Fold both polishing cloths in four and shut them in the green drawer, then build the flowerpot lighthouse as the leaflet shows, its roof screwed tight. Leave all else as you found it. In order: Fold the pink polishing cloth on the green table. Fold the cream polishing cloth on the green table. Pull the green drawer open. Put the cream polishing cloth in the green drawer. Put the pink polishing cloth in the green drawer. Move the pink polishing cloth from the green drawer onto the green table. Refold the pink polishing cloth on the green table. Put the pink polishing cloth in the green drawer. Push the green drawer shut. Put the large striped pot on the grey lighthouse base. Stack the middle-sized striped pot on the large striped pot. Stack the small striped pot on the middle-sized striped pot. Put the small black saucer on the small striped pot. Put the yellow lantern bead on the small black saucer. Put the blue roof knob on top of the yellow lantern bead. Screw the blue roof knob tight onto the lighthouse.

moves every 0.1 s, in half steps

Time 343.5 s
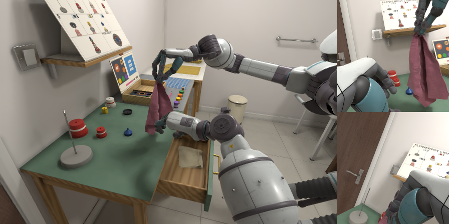C530 R494552431445580476417444506000t518546654i530557653m505564655e609563533 L505598393473578556590541486035t521470653i530414654m506414655e575608256

R504458516486532510500 L449472455518514475500
R503466512489526507500 L460474465515510480500
R501476506493518504500 L471482476511506485500
R500488506497510503500 L484492487
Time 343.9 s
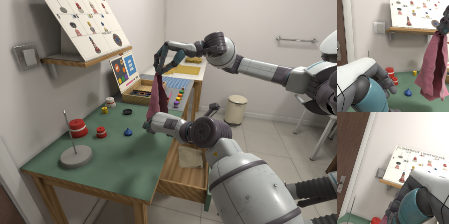C530 R495545433437575479422442524000t518546654i530557653m505564655e607563531 L498593387488575565594530483035t521470653i530414654m506414655e578600250

hold
L500500500500500500500
L500500500
hold
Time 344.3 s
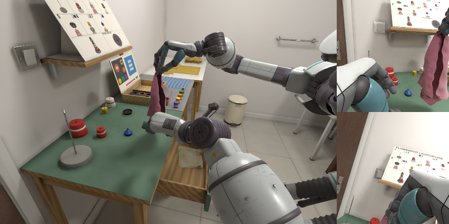C530 R495545433437575480423441524000t518546654i530557653m505564655e607563531 L498593387488575565594530482035t521470653i530414654m506414655e578600249

hold
hold
hold
hold
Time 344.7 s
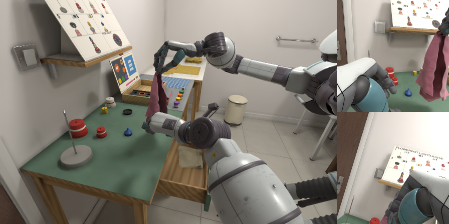C530 R494545433437575480423441524000t518546654i530557653m505564655e607563531 L498593387488575565594530483035t521470653i530414654m506414655e578600249

hold
hold
hold
hold
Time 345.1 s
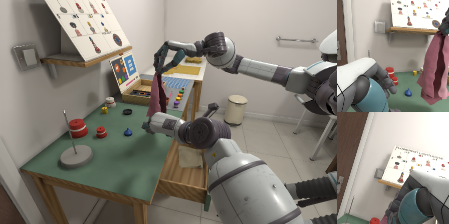C530 R494545433437575480423441524000t518546654i530557653m505564655e607563531 L498593387488575565594530483035t521470653i530414654m506414655e578600249

hold
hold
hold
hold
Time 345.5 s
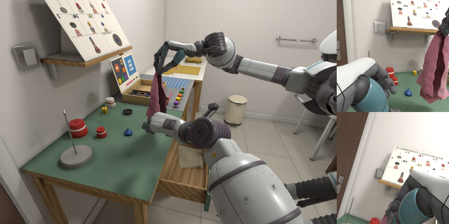C530 R494545433437575480423441524000t518546654i530557653m505564655e607563531 L498593387488575565594530483035t521470653i530414654m506414655e578600249

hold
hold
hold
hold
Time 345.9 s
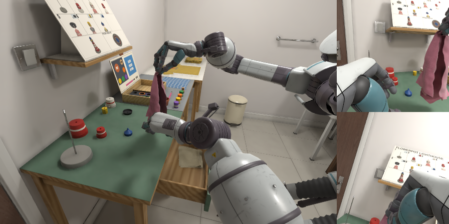C530 R494545433437575480423441524000t518546654i530557653m505564655e607563531 L498593387488575565594530483035t521470653i530414654m506414655e578600249

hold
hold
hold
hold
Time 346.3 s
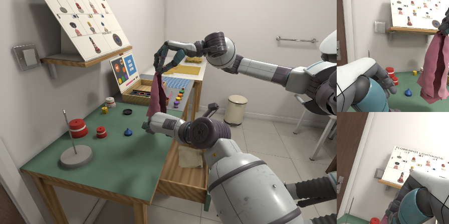C530 R494545433437575480423441524000t518546654i530557653m505564655e607563531 L498593387488575565594530483035t521470653i530414654m506414655e578600249

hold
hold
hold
L505498513506494499500m500501500
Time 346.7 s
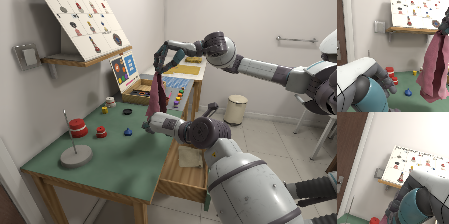C530 R494545433437575480423441524000t518546654i530557653m505564655e607563531 L498593387488575565594530483035t521470653i530414654m506414655e578600249

L511496528511486495500t500496500i500504500m500505500
L517496543515480492500e479538538
L522496552516476490500i500504500m500505500
L525494556518472489500t500501500i501500500m500501500
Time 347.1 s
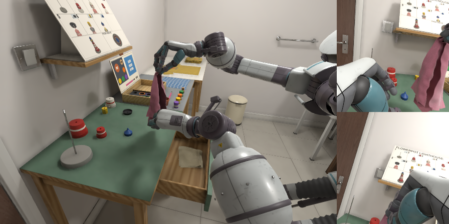C530 R494545433437575480423441524000t518546654i530557653m505564655e606563531 L502592396482568571597525501027t521466653i530418654m506419655e574608257

L523492556520472491500t500497500i500502500m500501500
L523490556520472491500t500501500i500501500
L525492558520472489500i499500500e468554591
L525492558520472489500t500496499i500503499m500502499e469548595
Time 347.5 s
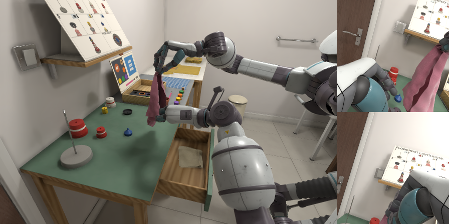C530 R494545433437575480423441524000t518546654i530557653m505564655e606563531 L506589408471558576596515524027t521467653i530419654m506419655e568620274

L522492554518474491500t500499500i500501500m500501500
L520496545513480493500
L512498532509486494500t500496500i500502500m500501500
L506498515t501491498i500506499m500503499
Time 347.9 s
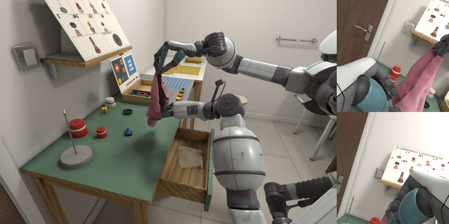C530 R494545434437575480423441524000t518546654i530557653m505564655e606563531 L510588417464552577592507538022t521463653i530421654m506421654e563628291

L501500504502498500500t500501500i500499500m500499500
Lt500503501
Li500496501
hold
hold
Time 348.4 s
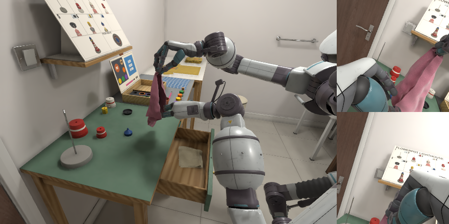C530 R494545433437575480423441524000t518546654i530557653m505564655e607563531 L509588417464552577592507538024t521464653i530420655m506420654e563629292

hold
hold
hold
hold
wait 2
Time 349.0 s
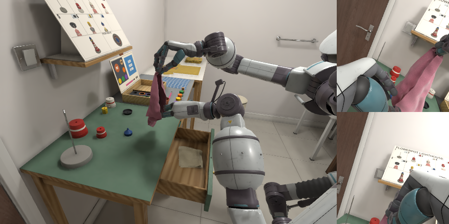C530 R494545433437575480423441524000t518546654i530557653m505564655e607563531 L509588417464552577592507538024t521464653i530420655m506420654e563629292

L492506508
L486514516498500500500
R500500500 L483518521
L485514520e495502514
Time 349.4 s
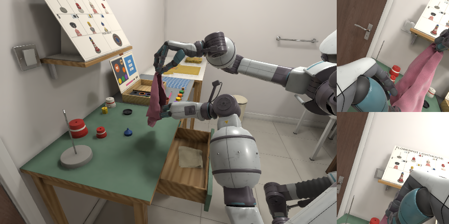C530 R494545433437575480423441524000t518546654i530557653m505564655e607563531 L507590420464553577592508538024t521464653i530420655m506420654e563630295

L487514520e495502514
L490514519e498506517
L491514521e498508517
L492512518e498504515
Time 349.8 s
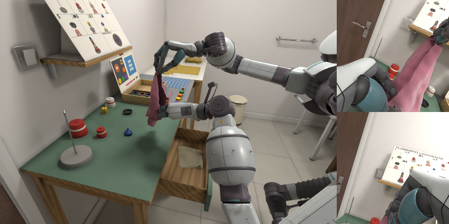C530 R495545433437575480423441524000t518546654i530557653m505564655e606563531 L505593424464553577592508538024t521464653i530420655m506420654e562631298

L494506510
L499502502
hold
hold
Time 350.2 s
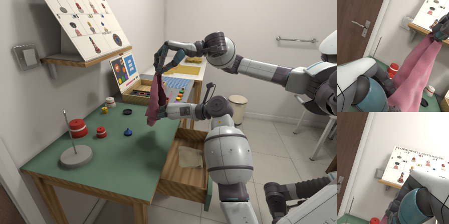C530 R495545433437575480423441524000t518546654i530557653m505564655e606563531 L504594425464553577592508538024t521464653i530420655m506420654e562631299

hold
hold
hold
hold
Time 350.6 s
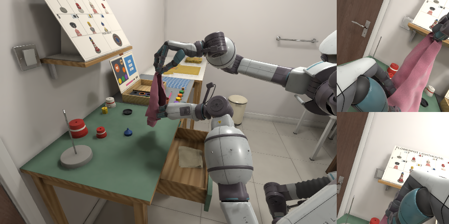C530 R495545433437575480423441524000t518546654i530557653m505564655e606563531 L504594425464553577592508538024t521464653i530420655m506420654e562631299

hold
hold
hold
hold
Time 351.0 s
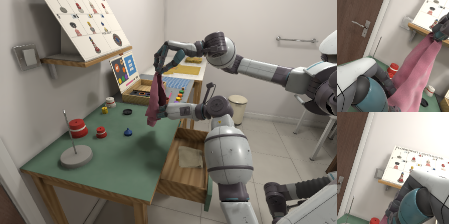C530 R495545433437575480423441524000t518546654i530557653m505564655e606563531 L504594425464553577592508538024t521464653i530420655m506420654e562631299

hold
Lt500497500i500502500m500501500
Lt500494500i500505500m500505500
Lt500494500i500505500
Lt500495500i500506500m500505500
Lt500495500i500506500m500505500
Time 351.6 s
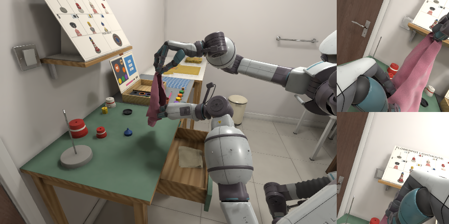C530 R495545433437575480423441524000t518546654i530557653m505564655e606563531 L504594425464553577592508538013t522459653i530425655m506424654e562631299

Lt500495500i500506500m500505500
Lt500495500i500506500m500505500
Lt500495500i500506500m500505500
Lt500495500i500506500m500505500
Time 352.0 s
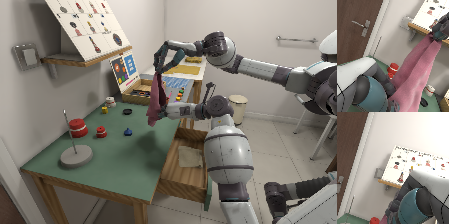C530 R495545433437575480423441524000t518546654i530557653m505564655e606563531 L504594425464553577592508538001t522453653i530432655m506430655e562631299

Lt500495500i500505500m500505500
Lt500494500i500507499m500505500
Lt500492499m500505500
Lt500495498m500501499
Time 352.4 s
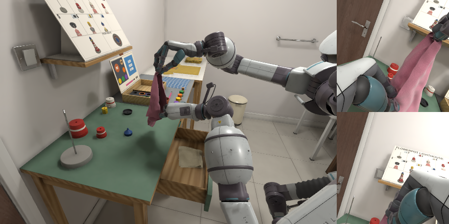C530 R495545433437575480423441524000t518546654i530557653m505564655e606563531 L504594425464553577592508538000t521452655i530433656m506436655e562631299

Lt501489497i499510497m500502499
Lt501485495i499513496m500503498
Lt502482494i499514495m500504498
hold
hold
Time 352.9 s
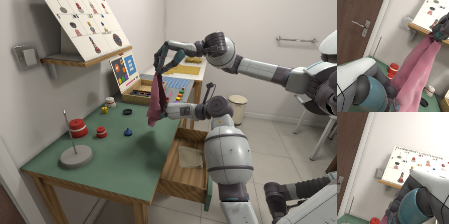C530 R495545433437575480423441524000t518546654i530557653m505564655e606563531 L504594425464553577592508538000t521452654i530435656m505438653e562631299

hold
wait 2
R498502507499506496500 L487490491494504500500
R493502514496512493500 L475482482487510497500
R490504519493516489500 L462472471479516497500
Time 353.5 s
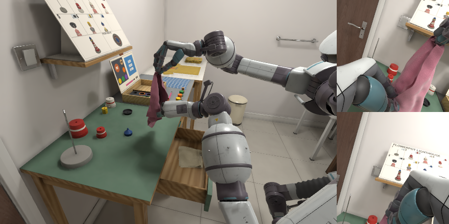C530 R494546436439577482422445530000t518546654i530557653m505564655e606563530 L501592423468558575594509533000t521452654i530435656m505438653e560627297

R489508523493518487500 L456468466474520496500
R487510528490520486500 L454462464472522497500e470418462
R485514531490522484500 L455460468472522497500
R487516528490522484500 L455458470470522497500
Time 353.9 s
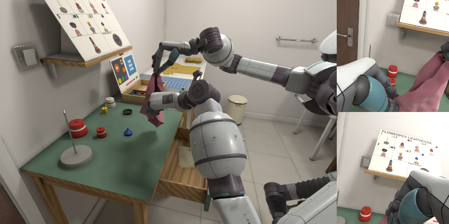C530 R491549442445582484422456545000t518546654i530557653m505564655e603562528 L491585416481573565598512516000t521452654i530435656m505438653e554611290

R487520528490522486500e487494489 L456458474470522497500
R484524527488520486500e489496490 L455456478471520499500
R484526527488520486500 L458454482471520499500
R484530527488522486500 L459452486471520499500
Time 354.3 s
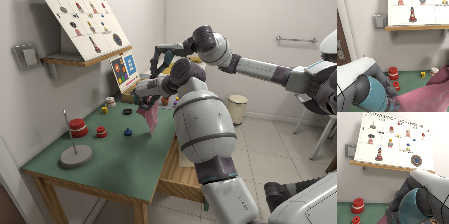C530 R488554447451586484426469560000t518546654i530557653m505564655e600561526 L482576410491586549599512498000t521452654i530435656m505438653e548596290

R484534525486522487500 L460454488469518502500
R483534523486520487500 L460454490469518502500
R485532520489516488500 L463454491471516501500
R489524515492512492500 L469462493478512502500
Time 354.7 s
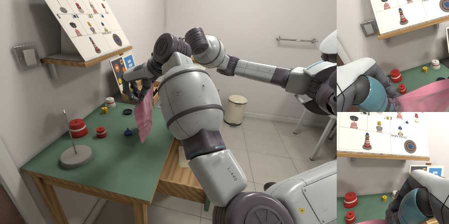C530 R485561452457588482433482572000t518546654i530557653m505564655e598564523 L474567407496595531598510482000t521451654i530435656m505438653e542582296

R492516510495510495500 L481474497484508502500
R497506505 L489486497492504502500
R499502502
L499502496
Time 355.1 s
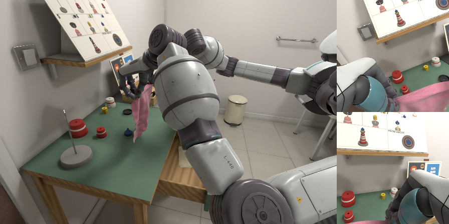C530 R484563452457588481435484574000t518546654i530557653m505563654e597565522 L472564407496597526597510479000t521451654i530435656m505438653e540577299

hold
hold
hold
hold
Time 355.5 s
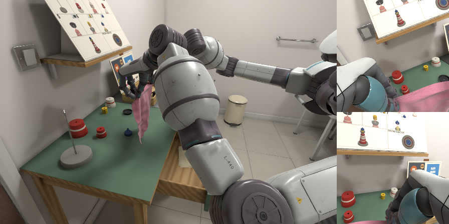C530 R484563453457588481435484574000t518546654i530557653m505563654e596565522 L472564407495597526597510479000t521451654i530435656m505438653e540577299

hold
hold
hold
hold
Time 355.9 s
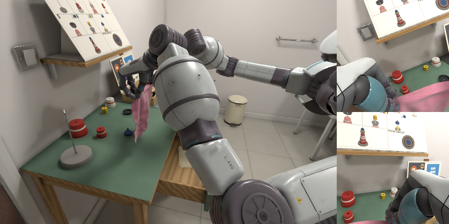C530 R484563453457588481435484574000t518546654i530557653m505563654e596565522 L472564407495597526597510479000t521451654i530435656m505438653e540577299

hold
hold
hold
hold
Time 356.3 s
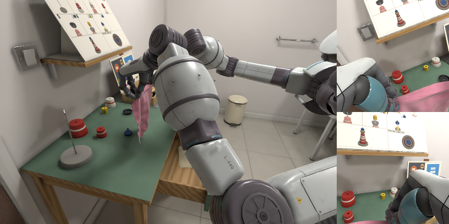C530 R484563453457588481435484574000t518546654i530557653m505563654e596565522 L472564407495597526597510479000t521451654i530435656m505438653e540577299

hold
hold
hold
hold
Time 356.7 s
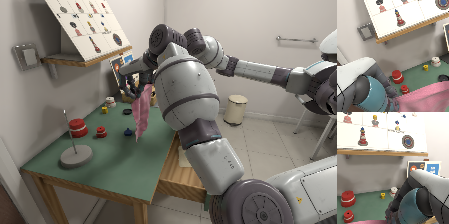C530 R484563453457588481435484574000t518546654i530557653m505563654e596565522 L472564407495597526597510479000t521451654i530435656m505438653e540577299

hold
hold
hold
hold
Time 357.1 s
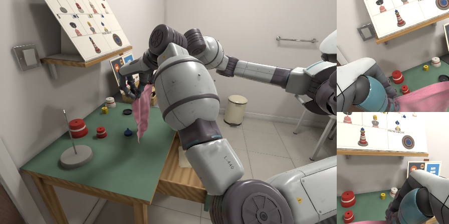C530 R484563453457588481435484574000t518546654i530557653m505563654e596565522 L472564407495597526597510479000t521451654i530435656m505438653e540577299

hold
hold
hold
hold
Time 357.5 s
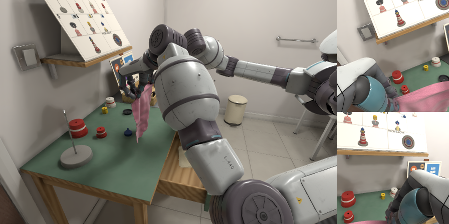C530 R484563453457588481435484574000t518546654i530557653m505563654e596565522 L472564407495597526597510479000t521451654i530435656m505438653e540577299

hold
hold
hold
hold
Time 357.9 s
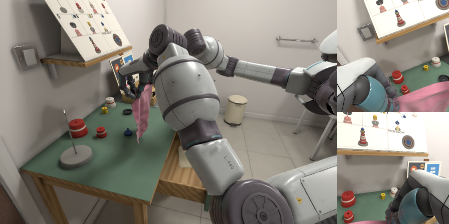C530 R484563453457588481435484574000t518546654i530557653m505563654e596565522 L472564407495597526597510479000t521451654i530435656m505438653e540577299

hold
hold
R526498495502498500500e511492512 L525502492502500501500
R553498489502494500500e522494521 L554502484504500501500e513510464
R576494483502492500500e530498527 L575500479505498503500e517512454
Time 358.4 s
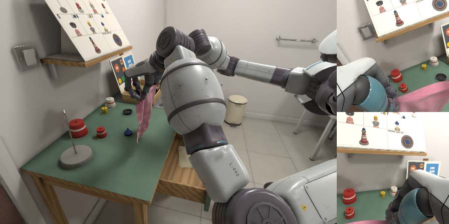C530 R491563451458589481433484573000t518546654i530557653m505563654e599565524 L479565405495596527597511479000t521451654i530435656m505438653e542578295

R586494480502490500500e532500527 L585496476505498503500e519512452
R588498480504490499500e532500527 L589500477507500502500e521516453
R585502478503492497500e529498524 L587504478507500502500e522516455
R585504478501494498500e526498520 L585508476504498501500e522514455
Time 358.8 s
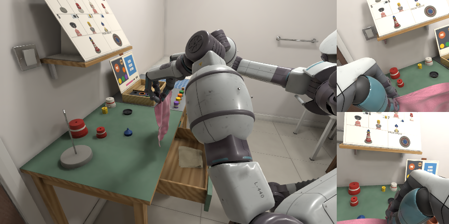C530 R509563446459589480429483569000t518546654i530557653m505563654e605565529 L498565401491595531597516480000t521451654i530435656m505438653e546581286

R588508480502496500500e526502520 L587512476502498501500
R588514480504498501500e521504517 L587516478502498501500
R584524481e518506514 L583524479502498501500
R570540482502500500500e518512514 L570540482500500502500
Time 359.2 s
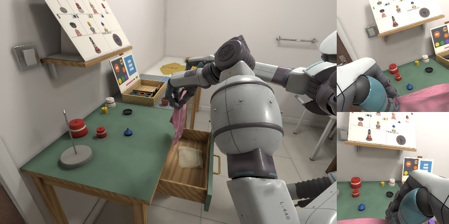C530 R527567441457588481429480568000t518546654i530557653m505563654e609566533 L515569397488594533597518481000t521451654i530435656m505438653e551584277

R550554487502500500500 L550554485
R530568495 L529570491
R510572499 L510572498
R483564506 L483564504501500498500
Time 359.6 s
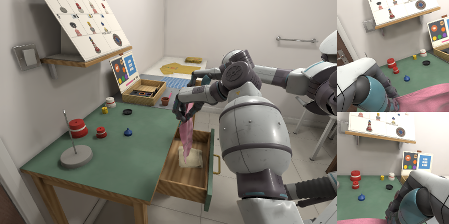C530 R532580440457588482430480568000t518546654i530557653m505563654e612573534 L520583396488594532596518481000t521451654i530435656m505438653e556591272

R459552510500498498500e509524504 L459552508
R442534515499498496500e502512500 L441534513501500496500
R433520519499498496500e498508499 L430520518
R429512520498498499500e495506495 L426514519500500498500
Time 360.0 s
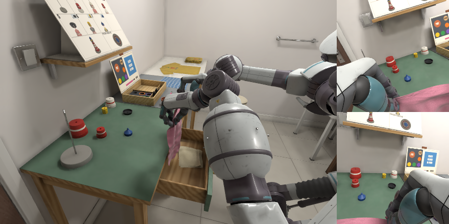C530 R519587443459589480428482568000t518546654i530557653m505563654e612576534 L507589399491594532597516480000t521451654i530435656m505438653e555595274

R427514521498498499500e492508494 L428514518500500498500
R427514521e490508492 L428514516501500498500
R429518520498498499500e489510490 L428518516501500498500
R428520518e490508492 L428520516501500498500
